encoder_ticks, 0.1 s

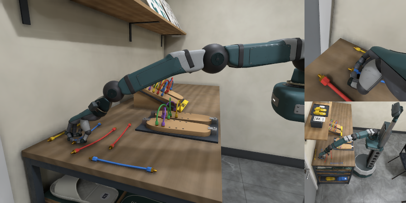R joints -31 86 29 23 31, 750 442 -4, -3 34 -94, 99 11 1, 2, tips 18 34 106, 19 57 107, 7 44 68. Torso joints 631. Base. Camera 219 822 307, 48 -84 -25, -87 -50 1
1701,3027,2375,2311,2401,2,18,34,106,19,57,107,7,44,68,631,0,0,2048

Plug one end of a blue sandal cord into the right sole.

1700,3026,2376,2312,2402,0,18,37,104,19,52,105,7,44,65,631,0,0,2048
